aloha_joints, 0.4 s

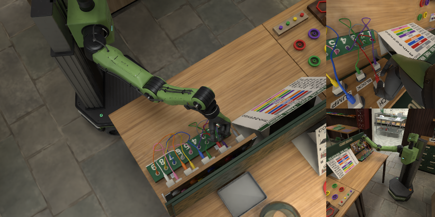R joints 81 41 52 -98 -98, 566 -645 1054, -1 -85 -52, 68 37 -63, 8, tips 17 30 107, 18 62 109, 7 45 63, -10 43 56. Torso joints 521. Base. Camera 401 -1052 2512, -3 36 -93, 100 -6 -6
[1.406, 0.717, 0.913, -1.710, -1.709, 0.08, 0.017, 0.030, 0.107, 0.018, 0.062, 0.109, 0.007, 0.045, 0.063, -0.010, 0.043, 0.056, 0.521, 0.000, 0.000, 0.000]

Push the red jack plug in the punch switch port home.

[1.469, 0.693, 1.011, -1.835, -1.684, 0.10, 0.018, 0.030, 0.106, 0.017, 0.064, 0.108, 0.007, 0.044, 0.073, -0.010, 0.040, 0.065, 0.521, 0.000, 0.000, 0.000]
